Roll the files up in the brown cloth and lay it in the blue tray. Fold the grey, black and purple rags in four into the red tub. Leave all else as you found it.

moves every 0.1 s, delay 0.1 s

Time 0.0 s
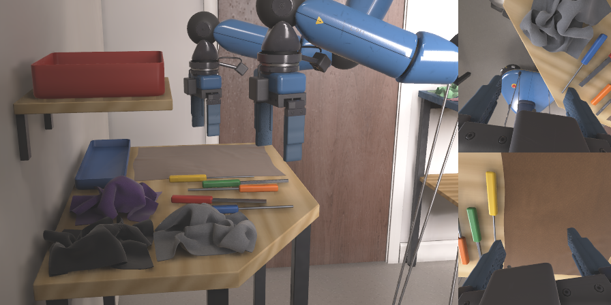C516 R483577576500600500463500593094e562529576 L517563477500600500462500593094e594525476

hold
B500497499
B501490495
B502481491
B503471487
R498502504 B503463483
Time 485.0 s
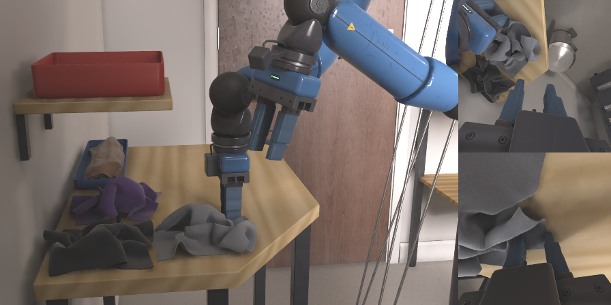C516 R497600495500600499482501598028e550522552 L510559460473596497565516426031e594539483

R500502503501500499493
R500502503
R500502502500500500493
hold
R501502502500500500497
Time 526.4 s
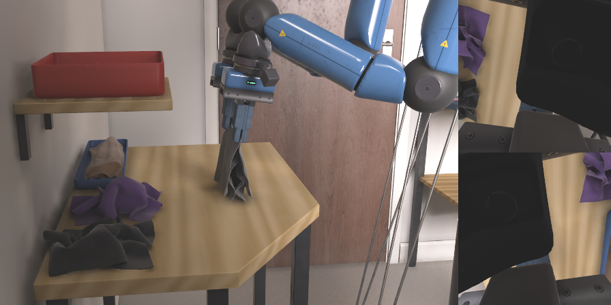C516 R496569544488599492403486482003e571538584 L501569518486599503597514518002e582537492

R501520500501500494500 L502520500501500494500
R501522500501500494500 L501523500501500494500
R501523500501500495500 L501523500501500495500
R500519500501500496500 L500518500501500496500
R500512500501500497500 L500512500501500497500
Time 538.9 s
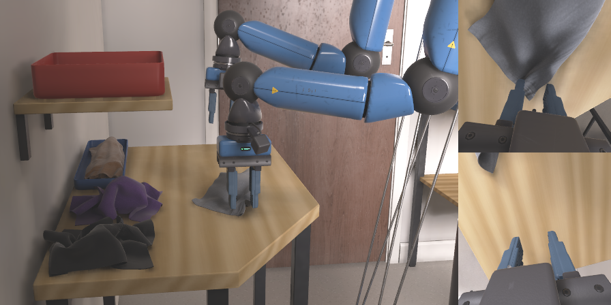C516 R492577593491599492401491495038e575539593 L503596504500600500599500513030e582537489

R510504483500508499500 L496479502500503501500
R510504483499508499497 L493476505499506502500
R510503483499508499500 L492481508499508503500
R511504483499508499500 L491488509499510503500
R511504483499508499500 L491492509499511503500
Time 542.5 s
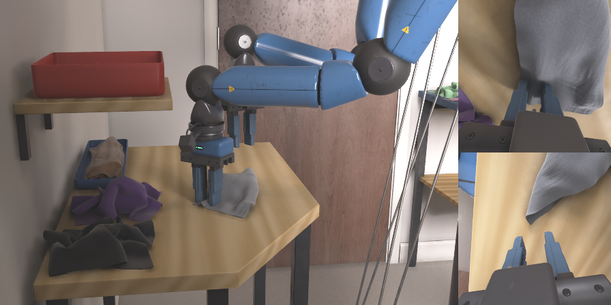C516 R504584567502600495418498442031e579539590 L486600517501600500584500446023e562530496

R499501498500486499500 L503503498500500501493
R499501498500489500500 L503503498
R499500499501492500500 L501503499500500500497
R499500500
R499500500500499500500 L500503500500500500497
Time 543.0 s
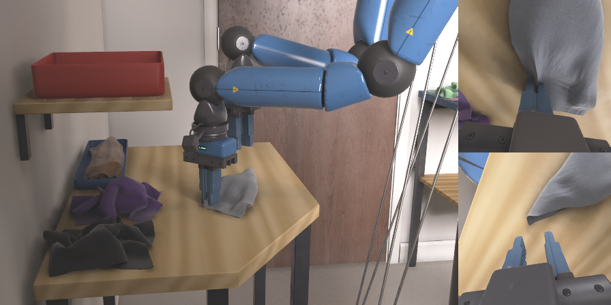C516 R504584566504600497434500425031e577539589 L487600516500600500584500446003e564531495

hold
hold
hold
L503495500500498500500
L506485500500495500500
L509474500500491500500
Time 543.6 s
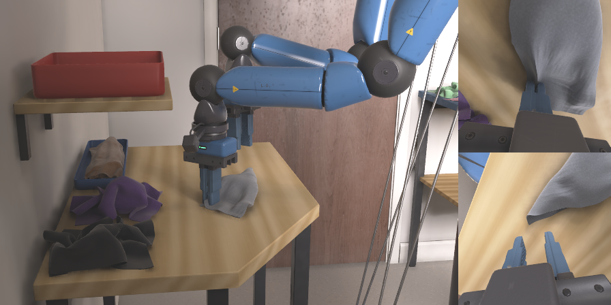C516 R503584566504600497435500424031e577539589 L488599516500600500585500447002e564531495

L513468499500489500500
L517472499499487500500
R501500500 L521480500499486500500
L522487500500486499500
L522490499500486499500
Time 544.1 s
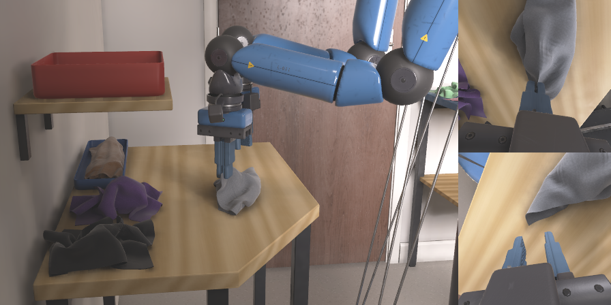C516 R503584566504600497435500424031e577539589 L496585516499600500594501467002e573535493

L523490500500486500500
L522491500500486500500
L518493499500488499500
L513495499500492499500
L506497500500496500500
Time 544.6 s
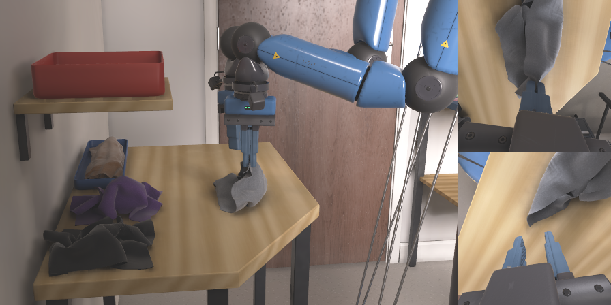C516 R503585566504600497435500424031e577539589 L508580516500600500600500492002e582537491

hold
L500500500
hold
hold
R501500500498503499500
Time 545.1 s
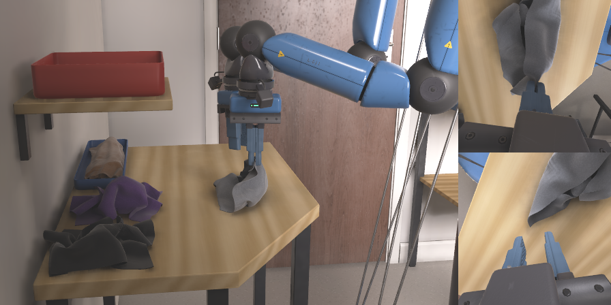C516 R503585566504600497435500424031e577539589 L509579516500600500600500495002e583538491

R502500501496507498503
R503501502495511497500
R504501502494514496506
R504501502492515496500
R504501502492516496508
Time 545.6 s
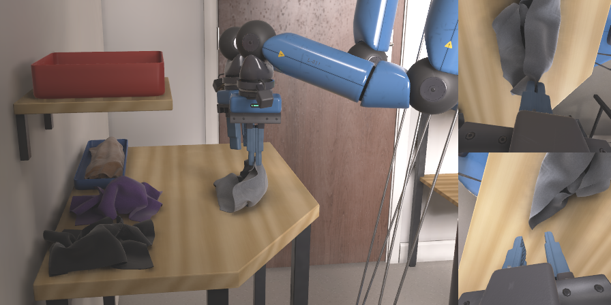C516 R505585567507599488424498436031e578539590 L509579516500600500600500495002e583538491

R504500502493516496500
R504500502493515496503
R503501503492515496500
R503501503492516496500
R503500502493516496500
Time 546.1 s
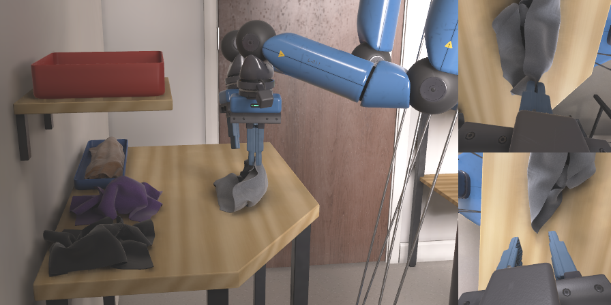C516 R507585568508595471408497462042e581539591 L509579516500600500600500495002e583538491

R503500502493515496504
R503502501492515497500
R503503500492516499500
R503503499492515500500
R502504497491515501504
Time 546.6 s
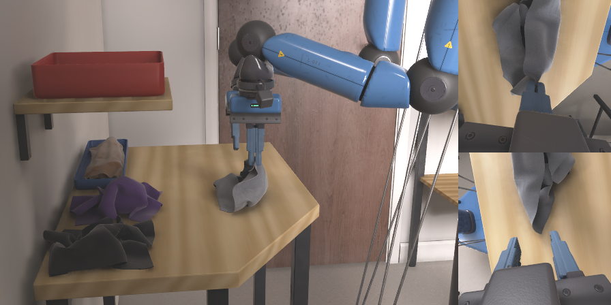C516 R508586569503589455400499492046e586539592 L509579516500600500600500495002e583538491

R502504497491515502500
R502504498491515502500
R502505498491516502500
R502505498491516502504
R502504498491515502500
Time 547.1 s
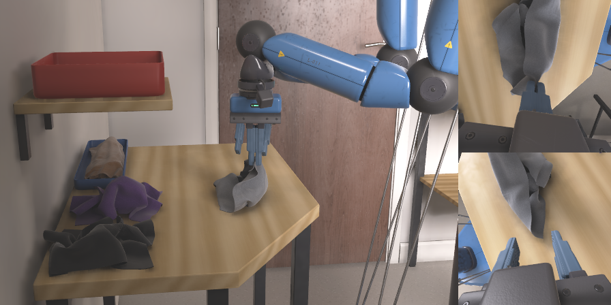C516 R509589567485580442402497522050e597539590 L509579516500600500600500495002e583538491

R502504498492514501500
R501503499493512501500
R501502499495509501500
hold
hold
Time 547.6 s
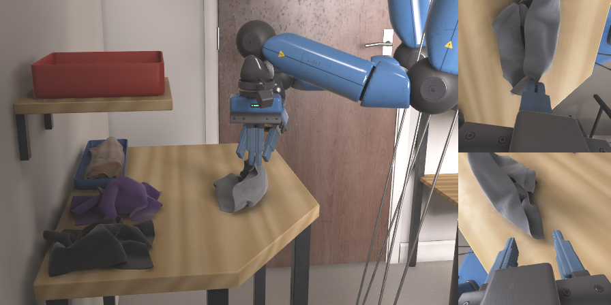C516 R510591567468571437411500545054e606537588 L509579516500600500600500495002e583538491

R499500500500500500500
hold
hold
R499503498500498500500
R498506496500496500500
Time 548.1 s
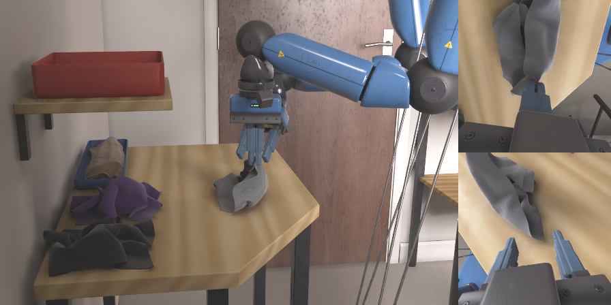C516 R510591566468571437411500546054e606537588 L509579516500600500600500495002e583538491

R497510493500494500500
R496512491500493500500
R495511492500494500500
R497508495500496500500
R499503497
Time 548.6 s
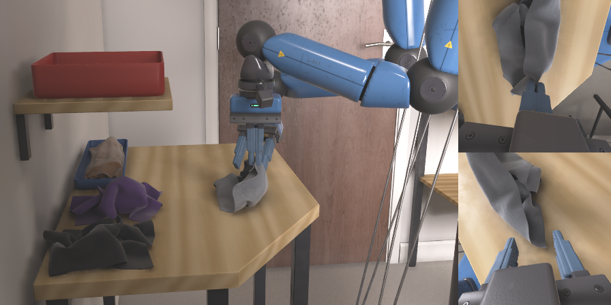C516 R508596563474571434407500537054e600538590 L509579516500600500600500495002e583538491

hold
R501500500
R500500500500500500493
R500500500
hold
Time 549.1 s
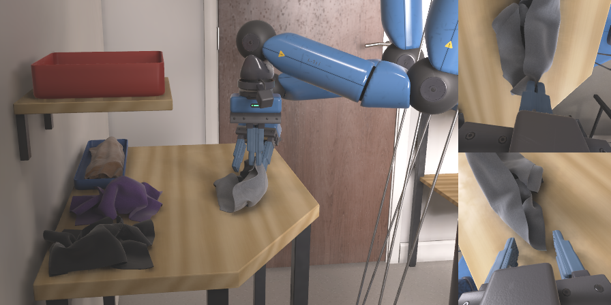C516 R508597562475571434406500535054e599538590 L509579516500600500600500495002e583538491

R500500500500500500493
hold
R500499500500500500493
hold
R500500500500500500493
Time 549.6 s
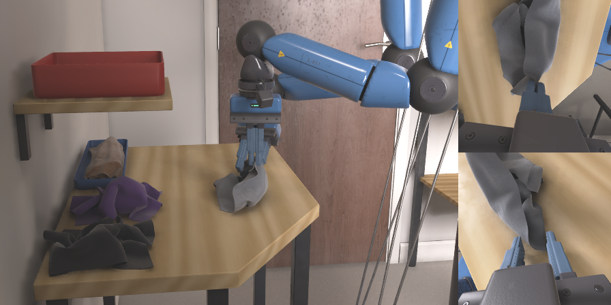C516 R507597562475571434406500535034e599538590 L509579516500600500600500495002e583538491

hold
R500500500500500500493
hold
R501500500500500500493
hold
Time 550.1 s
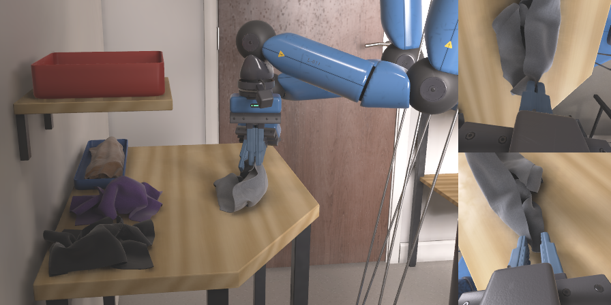C516 R507597562475571434406500535021e599538590 L509579516500600500600500495002e583538491

R500499500500500500495
hold
R500500500500500500497
hold
R500500500500500500497
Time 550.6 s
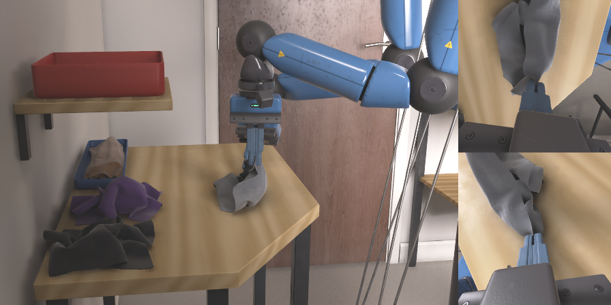C516 R508597562475571434406500535002e599538590 L509579516500600500600500495002e583538491

hold
hold
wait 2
R499494502502498500500 L499496501500499501500
R497488504505496501500 L498493502500498503500
R494482506507494502500 L497489502500497504500
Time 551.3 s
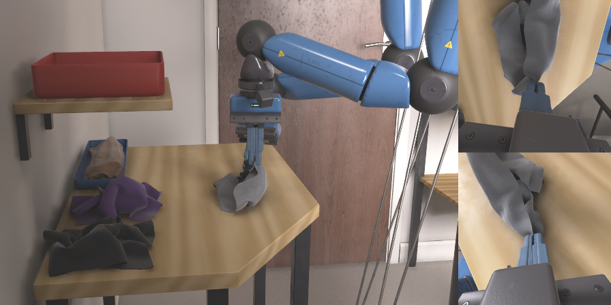C516 R507596562476571434406500534002e599538590 L509579516499600500600501496002e583538491

R492477507508493501500 L496487502500497504500
R492474508509492501500 L496485503500497505500
R492474508510491502500 L495484503499497506500
R491474508510492502500 L495485503499496506500
R492475508509493503500 L495485503500497505500
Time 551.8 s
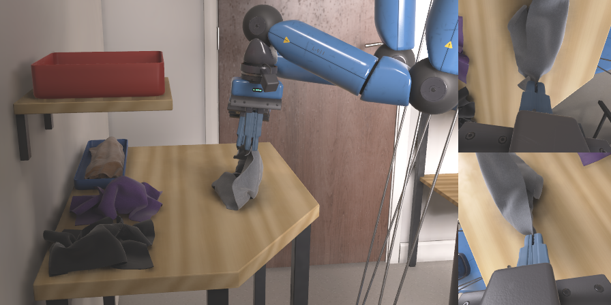C516 R503584566482581444402492520002e594539591 L507571518490599499599510501002e584538491

R490474508509493505500 L493483503500497506500
R489473507509494507500 L492482502500497507500
R488472508509495508500 L491482503500498508500
R488473508509496508500 L491482503499498508500
R488473508508496508500 L491481503499498507500
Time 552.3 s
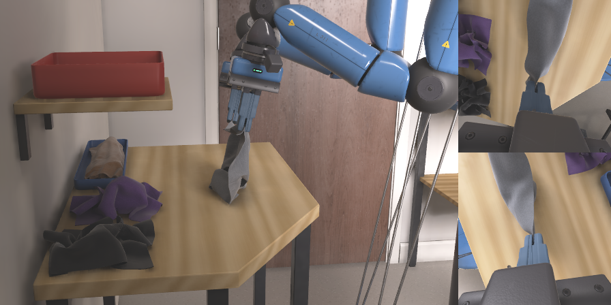C516 R498569571479588457402479506002e587539592 L503562519478597498597522507002e583537492

R489474508508495508500 L491482503500498507500
R488473508509495508500 L492482503500498507500
R488472507509496509500 L491481503500498508500
R488472507508497508500 L490480503500498508500
R487472507508497508500 L489479502499498507500
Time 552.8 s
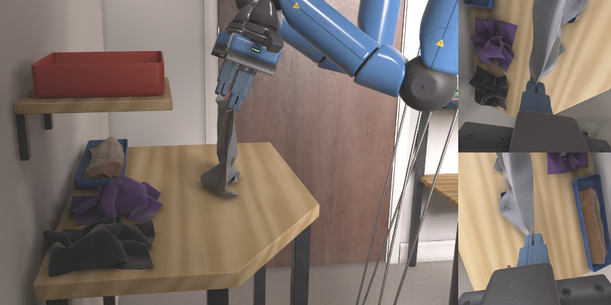C516 R491554575468590470407464494002e580539592 L498552521464593496593536510002e582537494

R484471506507500508500 L486475503499499507500
R481470505506502509500 L482471503499499508500
R480470505506503509500 L481470503499500508500
R482471504505504508500 L482470503499500507500
R486476503504503506500 L486475502499500506500
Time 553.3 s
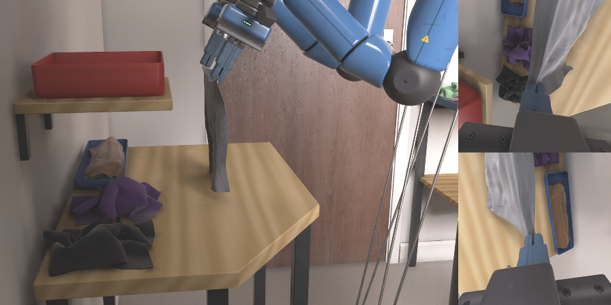C516 R482537579453587482414451488002e570538591 L489537522452587494587549511002e575535498

R489482503503502505500 L490483501499500505500
R494490502502501503500 L495491500
hold
hold
L500500500
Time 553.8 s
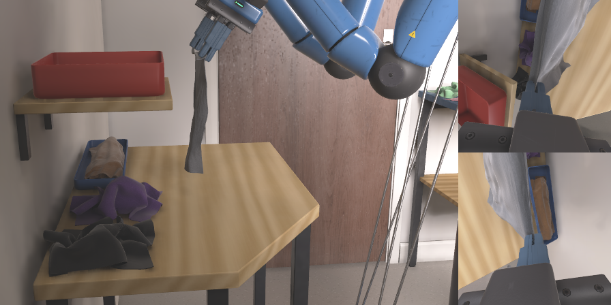C516 R477530580447584488417446489002e565537590 L484529523446584493583555511002e570533500

R500499500
hold
hold
hold
hold
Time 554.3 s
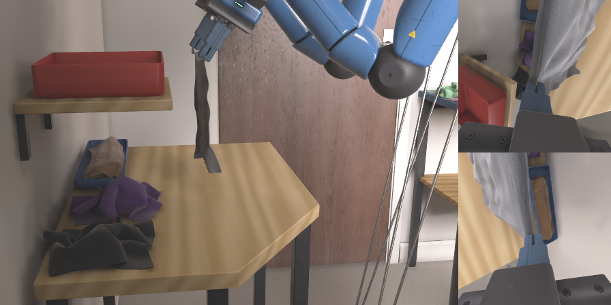C516 R477529580447584488417446489002e564537590 L484529523446584493583555511002e570533500

hold
hold
hold
hold
hold
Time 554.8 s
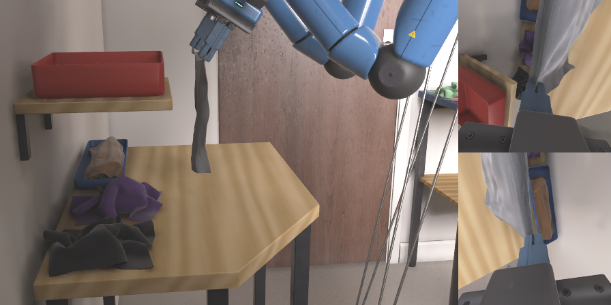C516 R477529580447584488417446489002e564537590 L484529523446584493583555511002e570533500

hold
hold
hold
hold
hold
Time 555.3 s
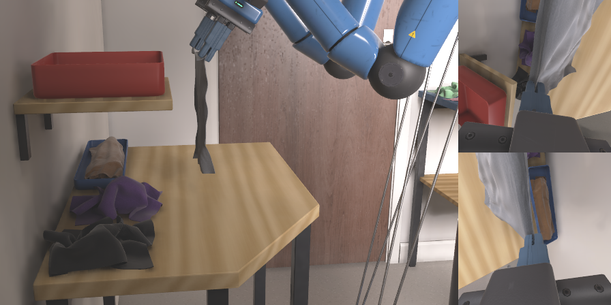C516 R477529580447584488417446489002e564537590 L484529523446584493583555511002e570533500

hold
hold
hold
hold
hold
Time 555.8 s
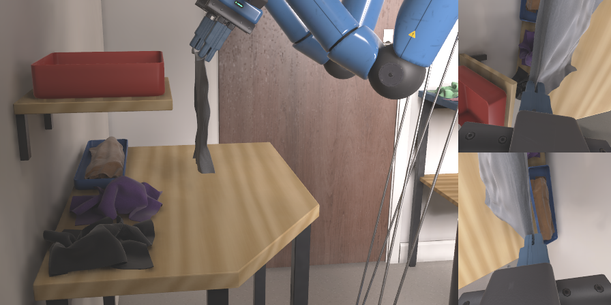C516 R477529580447584488417446489002e564537590 L484529523446584493583555511002e570533500

hold
hold
hold
hold
hold
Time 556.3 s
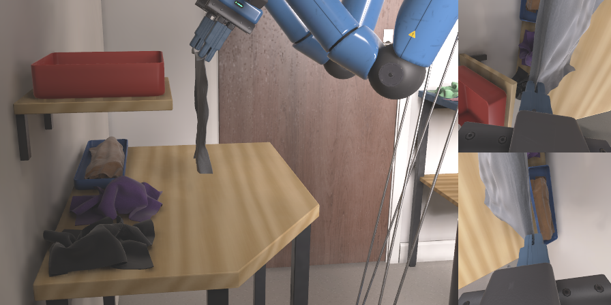C516 R477529580447584488417446489002e564537590 L484529523446584493583555511002e570533500

hold
hold
hold
hold
hold
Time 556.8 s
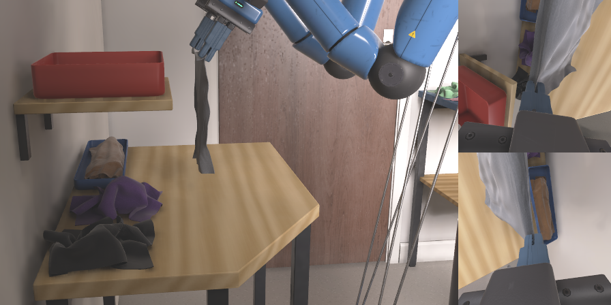C516 R477529580447584488417446489002e564537590 L484529523446584493583555511002e570533500

hold
R495504500 L495504499500500499500
R489508499500500498500 L489508498501500498500
R485513499501500497500 L486512497501500497500
R486516499501500496500 L487516497500500497500
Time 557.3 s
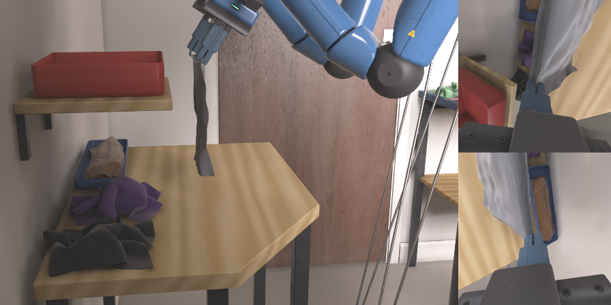C516 R475531579448584487416447489002e563536590 L482531523447585493584553511002e569532500

R501516500501500497500 L501516499500500497500
R518515503501500498500 L517515502500500498500
R528514504500500498500 L528514503500500498500
R530514504500500498500 L531514503500500498500
R528516504501501498500 L528517503501500497500
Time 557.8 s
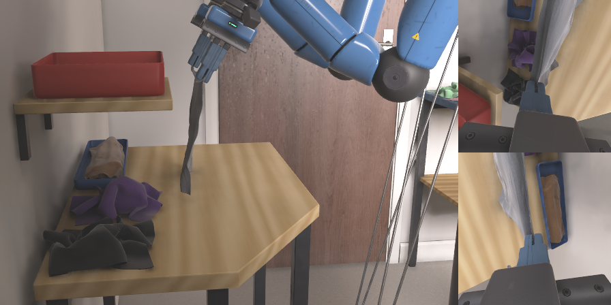C516 R478540580453588488413452488002e568538591 L485540523452588494587548511002e573534498

R525519504501501497500 L525520503501500496500
R522521503501500496500 L522521502500499496500
R521520504501500495500 L522522502500500495500
R522520504501500495500 L523522503500500495500
R524520504501500496500 L524522503501500496500
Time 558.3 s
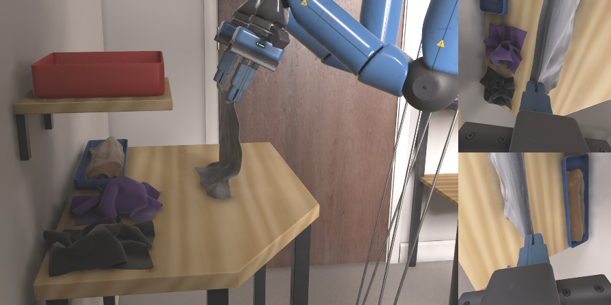C516 R491551582459591489410458488002e584539592 L499551525458591495590542512002e584537494

R524521504501500496500 L525523503501500495500
R524522503501500495500 L524523502501500495500
R523523503501500494500 L523524502500500494500
R522523503501500494500 L522525502500500494500
R522523504501500494500 L522525503501500494500
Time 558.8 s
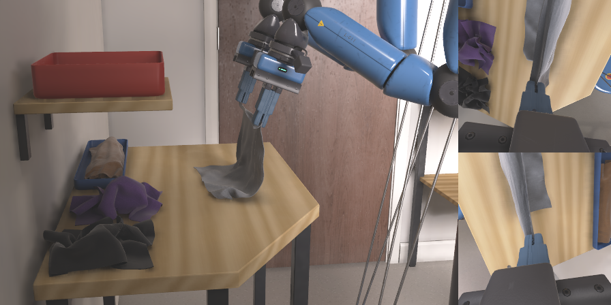C516 R505563583467594490407466488002e597539592 L512564527466594496593534512002e594539489

R521522504501500494500 L523524503501500494500
R517517503501500496500 L519519502500500495500
R513512502501500497500 L513513501500500496500
R507506501 L507507500
hold
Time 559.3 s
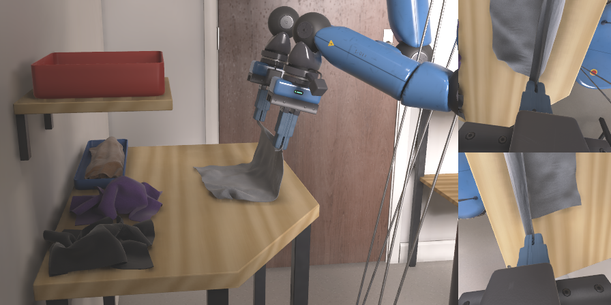C516 R515573585476597491404475487002e606537592 L522575528475597497596525512002e600539485

hold
L500500500
hold
hold
hold
hold
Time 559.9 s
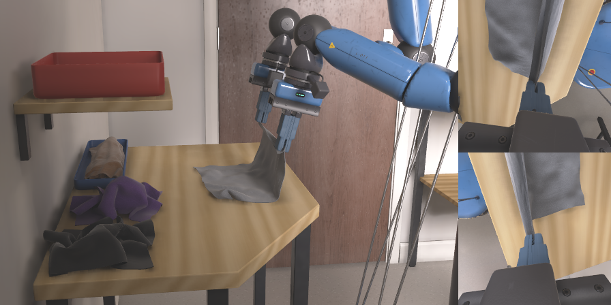C516 R515574585476597491404475487002e607537592 L523576528476597497596525512002e600539485

R492500499500500498500 L493501498500500498500
R484501497501500495500 L487502497501500495500
R476502495502500492500 L480503495501499492500
R470503494501500491500 L475505494501500491500
R470507494501500491500 L475508494501500491500
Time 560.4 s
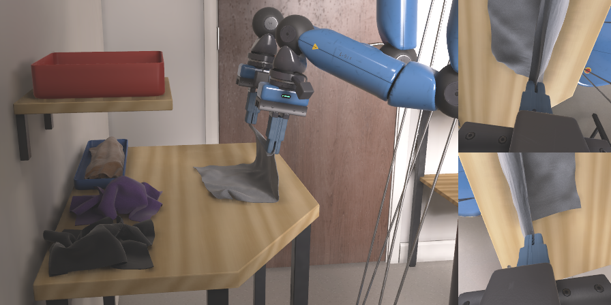C516 R507574583484598493402483487002e596539592 L516577526484599498598516513002e595539488

R471512494501500491500 L477511494501500492500
R473515494501500491500 L479514494501500492500
R474517494502500492500 L480517494501500492500
R475520495502500493500 L481518495500500493500
R477522496501500493500 L483519496500500493500
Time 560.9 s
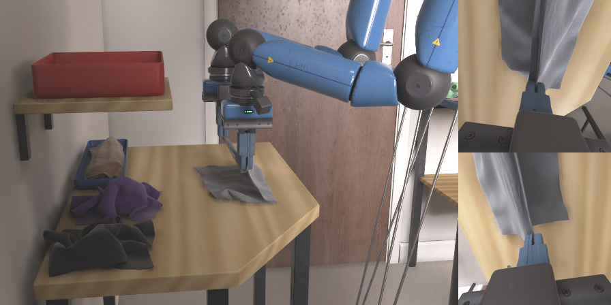C516 R492582580501600495401501487002e571538590 L504585523500600501599500513002e579536494

R479524496501500494500 L486520496501500494500
R482525496501500495500 L488520496501500495500
R486521497501500496500 L491517497500500496500
R490515498 L494513498500500497500
R495508500500500499500 L498507499
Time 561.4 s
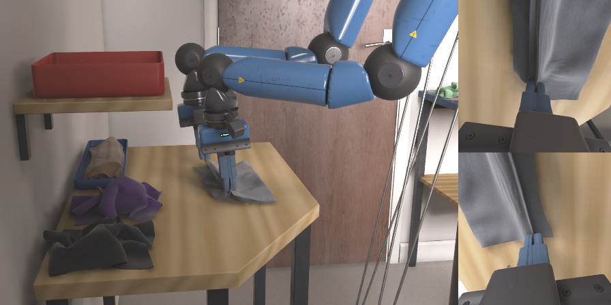C516 R482595577512599496402512487002e555534588 L497595522511599502599489513002e567532496

hold
L501500500
hold
hold
R498503500500500501500 L498503499
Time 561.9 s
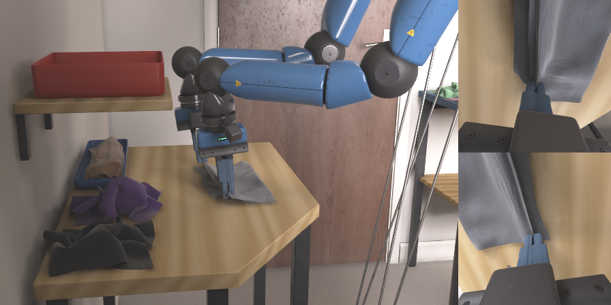C516 R481596577513599496402512487002e553533588 L496596522511599502599488513002e565532496

R496505500500500502528 L496505499499500501528
R495503500500500503500 L495503499499500502500
R495500501 L496500499499500503500
L498499500
R501499500500501501515 L499498501500501501511
